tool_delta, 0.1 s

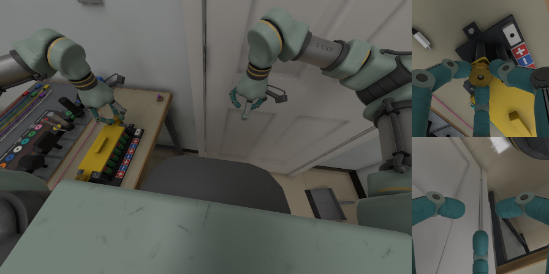R 139 380 337, 1 100 0, -95 1 -30, 36, tips 0 -26 132, 23 12 132, -22 13 132. L -346 414 339, 0 100 0, 98 0 -18, 22, tips 0 19 146, 15 -11 146, -18 -8 146. Base. Camera 518, 0 86 51, 100 0 0

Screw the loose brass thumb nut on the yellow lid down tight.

R500500499500500500499t500500500i500499500m500501500 L498500500500500524485t500487494i485512491m519508490 B500500500
